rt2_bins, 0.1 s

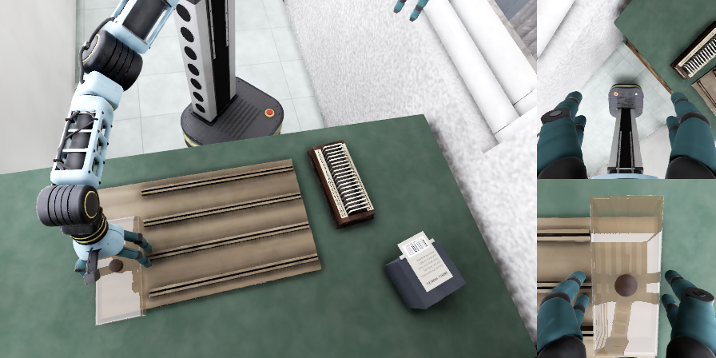R 253 -784 41, 18 -19 -97, -71 -71 0, 104, tips 19 -62 131, 19 58 132, -19 59 132, -19 -62 130. L 494 -4 336, 0 0 -100, 0 -100 0, 112, tips 19 66 131, 19 -66 131, -19 -66 131, -19 66 131. Base. Camera 527 -727 759, -14 38 -92, 84 54 10

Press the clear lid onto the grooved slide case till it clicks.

0 128 128 128 128 128 128 13 128 128 128 128 128 128 128 128 128 128 128 128 128 128 128 128 128 128 0 128 128 128 128 128 128 128 128 128 128 128 128 128 128 128
